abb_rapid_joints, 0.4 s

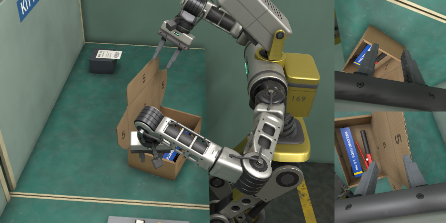R joints 113 9 -70 96 -91 97 13, 402 67 352, 43 22 -87, 89 -28 37, 44. L joints 80 78 -63 97 109 -100 -60, 397 373 193, 1 -34 -94, 99 13 -4, 40. Torso joints 355. Base. Camera 285 1234 1028, 6 -79 -60, -99 -10 3
T_ROB_R: MoveAbsJ [113.1,8.7,-70.1,95.8,-90.6,96.8,12.9], vmax, fine, tool0;
T_ROB_R: g_MoveTo 44.3;
T_ROB_L: MoveAbsJ [80.1,78.4,-63.2,97.2,108.8,-99.7,-59.6], vmax, fine, tool0;
T_ROB_L: g_MoveTo 40.4;
Set_torso [355.3];
Set_base [0.0,0.0,0.0];

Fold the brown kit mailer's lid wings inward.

T_ROB_R: MoveAbsJ [113.3,8.6,-70.1,95.5,-90.7,96.9,12.6], vmax, fine, tool0;
T_ROB_L: MoveAbsJ [87.6,52.0,-67.6,64.3,105.2,-107.7,-83.0], vmax, fine, tool0;
Set_torso [353.7];
